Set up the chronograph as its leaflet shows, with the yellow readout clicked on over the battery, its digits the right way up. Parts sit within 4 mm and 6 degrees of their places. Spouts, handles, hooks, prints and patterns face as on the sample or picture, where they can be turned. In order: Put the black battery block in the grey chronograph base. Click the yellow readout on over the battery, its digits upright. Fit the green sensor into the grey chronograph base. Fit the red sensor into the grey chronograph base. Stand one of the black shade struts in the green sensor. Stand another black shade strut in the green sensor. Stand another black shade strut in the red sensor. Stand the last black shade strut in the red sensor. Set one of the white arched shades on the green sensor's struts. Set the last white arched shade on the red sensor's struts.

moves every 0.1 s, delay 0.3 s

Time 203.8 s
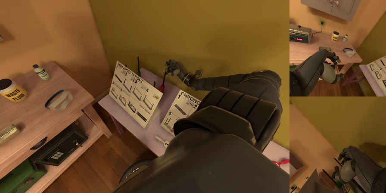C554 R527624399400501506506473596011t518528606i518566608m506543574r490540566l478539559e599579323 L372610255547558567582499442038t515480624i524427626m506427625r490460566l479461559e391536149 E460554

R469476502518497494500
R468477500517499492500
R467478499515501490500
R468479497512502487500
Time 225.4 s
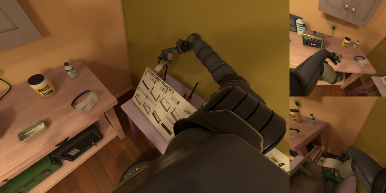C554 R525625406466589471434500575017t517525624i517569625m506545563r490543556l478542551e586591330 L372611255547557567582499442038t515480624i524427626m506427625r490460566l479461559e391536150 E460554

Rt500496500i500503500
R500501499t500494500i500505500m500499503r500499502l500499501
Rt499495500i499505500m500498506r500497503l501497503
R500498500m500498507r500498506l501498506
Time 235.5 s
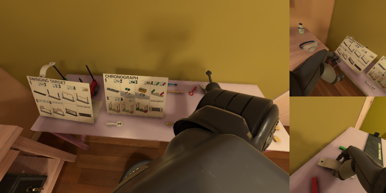C554 R615673391491588546598500519019t515523624i515569626m506543573r490540565l479540559e591614285 L372610255547558567582499443038t515480624i524427626m506427625r490460566l479461559e390536149 E460554

R500490500i501491498m500500497l501501498
R500495500t501510498m500500497r500500497l500500498
hold
R500500500m500500497r500501497l500500498
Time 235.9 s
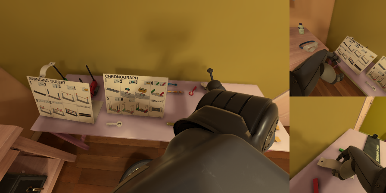C554 R615667391491588546598500519018t515523625i515569625m506544569r490540561l479540555e594612284 L372610255547558567582499443038t515480624i524427626m506427625r490460566l479461559e390536149 E460554

hold
Rm500500497r500501498l500501498
hold
hold
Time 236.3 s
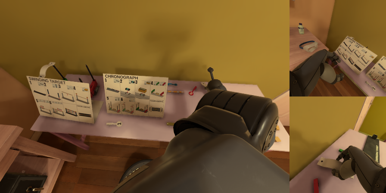C554 R615667391491588546598500519018t515523624i515569625m506544566r490541558l479540553e594611284 L372610255547558567582499442038t515480624i524427626m506427625r490460566l479461559e390536149 E460554

R496492500499499500500m500501499r499501499l500501499
R490483499497496500500
R480476499494493500500
R471472498492490501500e514484503
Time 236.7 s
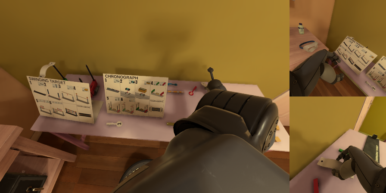C554 R615666391491588546598500519018t515523624i515569625m506544564r490541557l478541551e594611284 L372610255547558567582499442038t515480624i524427626m506427625r490460566l479461559e390536149 E460554

R465470498491487502500e516481506
R462470497490486503500e514481509
R462469496490485503500
R462469496490484503500
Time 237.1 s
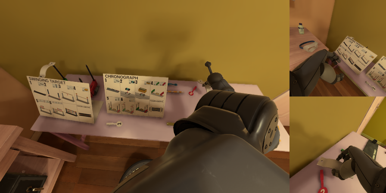C554 R605656390485592536595503531018t515523624i515569625m506545563r490542556l478542551e598607284 L372610255547558567582499442038t515480624i524427626m506427625r490460566l479461559e390536149 E460554

R462469495491484504500
R463468495492485504500
R464468494493484504500
R465466494494484505500e505485515
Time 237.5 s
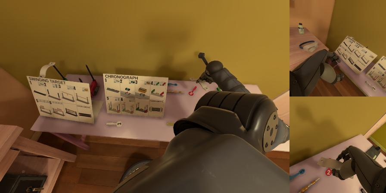C554 R586641387474595516584514553018t515523624i515569625m506545563r490542556l478542551e604598290 L372610255547558567582499442038t515480624i524427626m506427625r490460566l479461559e390536149 E460554

R466466493495483505500
R468465493496483505500
R470464492497483505500
R471463491499483505500
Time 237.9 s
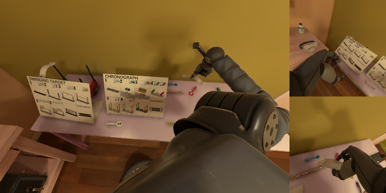C554 R572628384467594501570524568018t515523624i515569625m506545563r490542556l478542551e606594294 L372611255547558567582499442038t515480624i524427626m506427625r490460566l479461559e390536149 E460554

R474463490501483505500
R478463490502484505500
R484467490502485504500e501494507
R489472491503487503500
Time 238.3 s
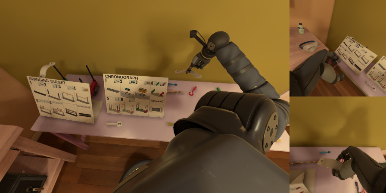C554 R558612380462592489548530582018t515523624i515569625m506545563r490542556l478542551e606590300 L372611255547558567582499443038t515480624i524427626m506427625r490460566l479461559e390536149 E460554

R494480493503491502500
R497487496502495501500
R499494498
R500498499500499500500
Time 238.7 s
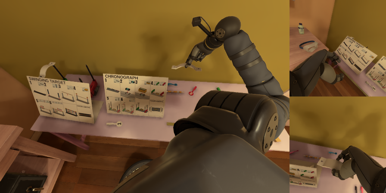C554 R552598375460590485528528592018t515523624i515569625m506545563r490542556l478542551e606588303 L372610255547558567582499442038t515480624i524427626m506427625r490460566l479461559e390536149 E460554

R500500500
hold
B501500501
B506500508
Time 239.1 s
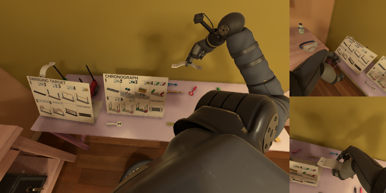C554 R551596374460590484525527593018t515523624i515569625m506545563r490542556l478542551e606588304 L372610255547558567582499442038t515480624i524427626m506427625r490460566l479461559e390536149 E460554

B516500520
L498501500 B527501532
R495501503 B537501538
B544501545
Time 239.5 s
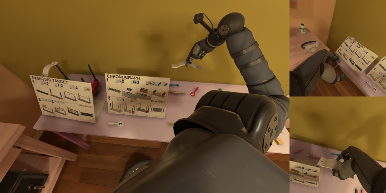C554 R551596375460590485525527593018t515523624i515569625m506545563r490542556l478542551e607588302 L372610255547558567582500442038t515480624i524427626m506427625r490460566l479461559e389536151 E460554

B550501554
B553501562
L499501498 B553502565
R498499500 B550502565
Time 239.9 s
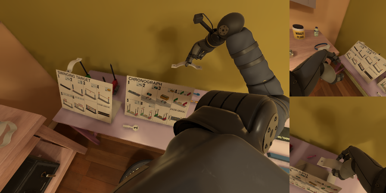C554 R551596375460590484525527593018t515523624i515569625m506545563r490542556l478542551e609588299 L372610254547558567582499443038t515480624i524427626m506427625r490460566l479461559e390536149 E460554

B546501559
L501499499 B540500549
B531500540
R503499498 B520499529
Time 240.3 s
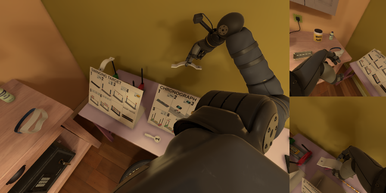C554 R551596375460590484525527593018t515523624i515569625m506545563r490542556l478542551e610588299 L372611254547558567582499443038t515480624i524427626m506427625r490460566l479461559e391536149 E460554

R503499497 B509499514
R504499496 L502498499
R504499497
hold
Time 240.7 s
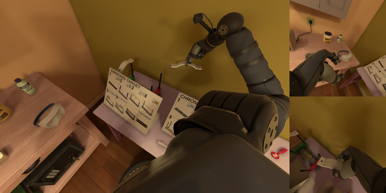C554 R551596375461591484525527593018t515523624i515569625m506545563r490542556l478542551e607587303 L373611254548558566582499442038t515480624i524427626m506427625r490460566l479461559e392536148 E460554

hold
Rt500509498r500501500 L499501501
hold
hold
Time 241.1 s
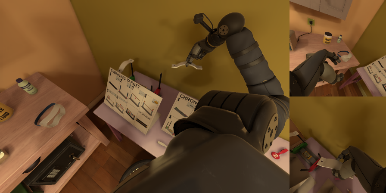C554 R551596375460590484525527593018t515523624i515569625m506545563r490542556l478542551e606588304 L372610255547558567582499443038t515480624i524427626m506427625r490460566l479461559e390536149 E460554

hold
hold
R496504501501497501500 B500500500
R491509501502493502500
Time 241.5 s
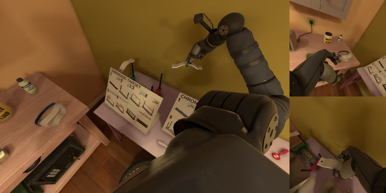C554 R551596375460590484525527593019t515523624i515569625m506545563r490543556l478542551e606588304 L372610255547558567582499442038t515480624i524427626m506427625r490460566l479461559e390536149 E460554

R486513502503489502500
R483515502503486503500
R482515503504484503500
R481513503504483503500
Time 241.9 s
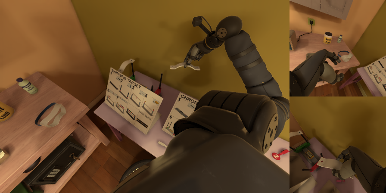C554 R549598375460590483517525595019t515523624i515569625m506545563r490543556l478542551e606589303 L372610255547558567582499442038t515480624i524427626m506427625r490460566l479461559e391536149 E460554

R481512503503483504500
R482510503503483504500
R483509502504483503500
R484508502504483503500
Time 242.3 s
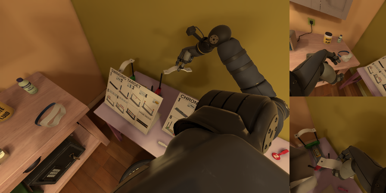C554 R540605376461589478492521598019t515523624i515569625m506545563r490543556l478542551e605591303 L372610255547558567582499443038t515480624i524427626m506427625r490460566l479461559e390536149 E460554

R484507502503483503500
R484506502503483503500e498495510
R484507502503483504500e498494511
R484506502503483504500e496496513
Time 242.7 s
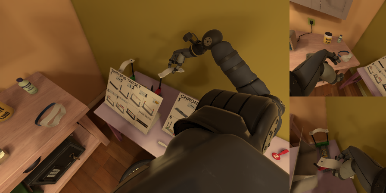C554 R533609377463589472466515593019t515523624i515569625m506545563r490543556l478542551e603591306 L372610255547558567582499443038t515480624i524427626m506427625r490460566l479461559e390536149 E460554

R485505501503483503500
R485505501503482503500
R485506502503482503500
R485507502503483503500
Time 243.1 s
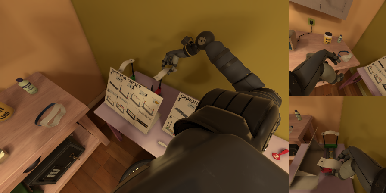C554 R526611377467588467442509581019t515523624i515569625m506545563r490543556l478542551e602589311 L372610255547558567582499443038t515480624i524427626m506427625r490460566l479461559e390536149 E460554

R486507501502485503500
R489508501502487503500
R492508501502491502500
R495508500501494501500
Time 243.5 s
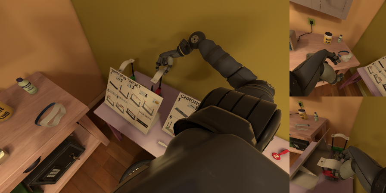C554 R519614378473589462422503563019t515523624i515569625m506545563r490543556l478542551e599587319 L372610255547558567582499443038t515480624i524427626m506427625r490460566l479461559e391536149 E460554

R498505499
R499503500
hold
hold
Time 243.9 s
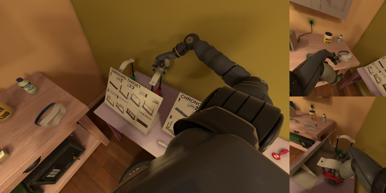C554 R516618378476589461414500552019t515523624i515569625m506545563r490543556l478542551e596587323 L372610255547558567582499443038t515480624i524427626m506427625r490460566l479461559e391536149 E460554

hold
R501505499500501499500t502514497i502487497
R501509499t502516496i502484496
R500510499500501499500t502517496
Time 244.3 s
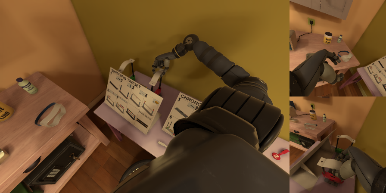C554 R516618378476589461415500552019t515523624i515569625m506545563r490543556l478542551e595587323 L372610255547558567582499442038t515480624i524427626m506427625r490460566l479461559e391536149 E460554

R500508500
R500507500i502484496
R500507500
R500508500
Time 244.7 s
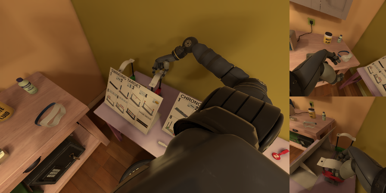C554 R516622378476589461415501553018t515524624i515569625m506545563r490543556l478542551e595588322 L372610255547558567582499442038t515480624i524427626m506427625r490460566l479461559e390536149 E460554

R500508500
R500508500
R501508500
hold
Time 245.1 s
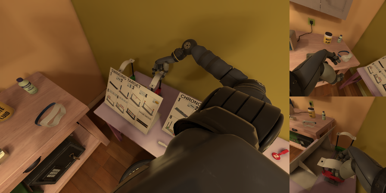C554 R516624378476589461415500553018t516524624i515569625m506545563r490543556l478542551e595589322 L372610255547558567582499442038t515480624i524427626m506427625r490460566l479461559e391536150 E460554

hold
R501507499t498516496
hold
hold
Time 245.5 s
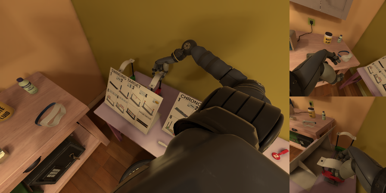C554 R516625378476589461415500553018t517524624i515569625m506545563r490543556l478542551e595589322 L372610255547557567582499442038t515480624i524427626m506427625r490460566l479461559e391536150 E460554

hold
R501505500t499508498i501491498
R501503500t501500500i500499500
Rt500499500i500502500
Rt500498500i500503500
Rt499497500i500504500
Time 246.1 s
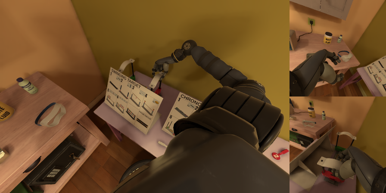C554 R516625378476589461415500553018t516524624i515569625m506545563r490543556l478542551e595590322 L372610255547557567582499442038t515480624i524427626m506427625r490460566l479461559e391536150 E460554

Rt499493500i500507500m500499503r500499502l500499501
Rt499495500i500505500m500500506r500499504l501497503
R500498499m500500506l500499504
R500490500m500500506r500499506l500499503
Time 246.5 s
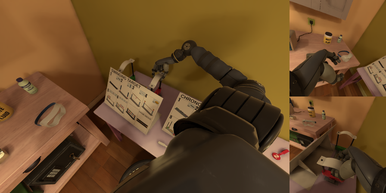C554 R516626378476589461415501553022t517521624i515572626m506545563r490543556l478542551e595590321 L372610255547558567582499442038t515480624i524427626m506427625r490460566l479461559e391536149 E460554

R498482501t499500500m500499505l500501504e502489505
R492478506501500500500m500500504r500499505l501499504e499485512
R484478513502500499500t499505500i500495500m500500503l501499504e492486519
R475486521502500498500t500505500
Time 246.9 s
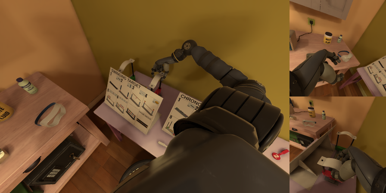C554 R516624378476589461415501553029t516516624i515577626m506544570r490541561l478540555e595589322 L372610255547558567582499442038t515480624i524427626m506427625r490460566l479461559e391536149 E460554

R470495526503500498500t500505500i500494500
R468499527504500498500t500504500i500494500
R467499527504500498500t500503500i500494500
R467499527504501498500t500504500i500494500
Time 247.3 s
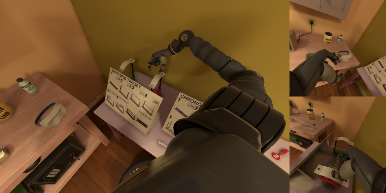C554 R509616383478590463415501553024t515520624i515574626m506544574r490540566l479539559e591583330 L372610255547558567582499443038t515480624i524427626m506427625r490460566l479461559e390536149 E460554

R467499526505501498500t500504500i500494500
R467499526505500498500t500504500i500494500
R467499527504500498500t500504500i501494500
R467499527504500499500t500504500i501494500
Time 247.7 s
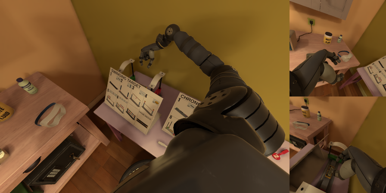C554 R495616395481593467415501553016t515524624i515567626m506543574r490540566l479539559e575587340 L372610255547558567582499443038t515480624i524427626m506427625r490460566l479461559e390536149 E460554

R468500526505500498500t500504500i501494500
R470502525505500498500t500504500i501494500
R474505521504500499500t500504500i501494500
R484511513t499505500i500495499
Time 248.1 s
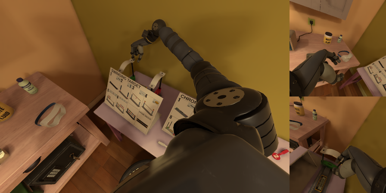C554 R481615408484595473415501553008t515529624i516559626m506544574r490540566l479539559e556588348 L372610255547558567582499443038t515480624i524427626m506427625r490460566l479461559e391536149 E460554

R495514505501501500500t500505500
R501510501t500505500
R502504500t500505500
Rt500505500
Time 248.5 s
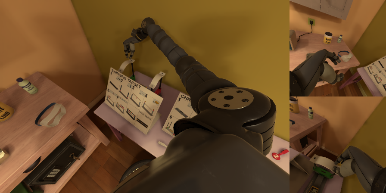C554 R470618416486596477415500553000t515534624i517552626m506544574r490540566l479539559e542585352 L372610255547558567582499443038t515480624i524427626m506427625r490460566l479461559e391536149 E460554

Rt500505500
Rt500504499i500497499m500500499
Rt501505498i501494499m500500497r500500498l500500498
Rr500500497
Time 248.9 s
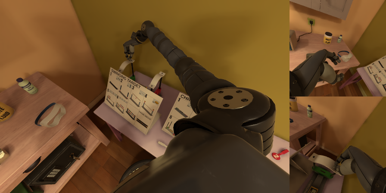C554 R470621417486596478415500553000t515539625i517552625m506544574r490540566l479539559e541586351 L372610255547558567582499442038t515480624i524427626m506427625r490460566l479461559e390536149 E460554

Rm500500497r500500497l501500497
R500501500m500500497r500500497l501501498
R499504499m500500497r500501498
R499507499r500501498l500501499
